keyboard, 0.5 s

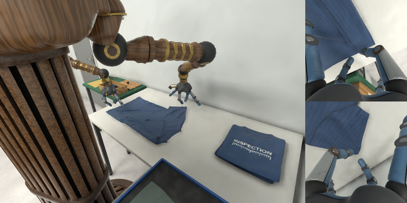R 217 623 1147, 3 100 4, 70 -5 71, 26, tips 0 -23 179, 146 0 157, 0 22 178, -145 0 158. L -410 619 1195, 4 100 5, -60 7 -80, 28, tips 0 24 179, 145 0 158, 0 -24 179, -144 0 159. Base. Camera 694, -4 47 88, 100 8 0

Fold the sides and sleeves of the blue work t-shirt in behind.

R> d8 f17 w5 k1 L> d84 r12 w68 e2 j1 x1
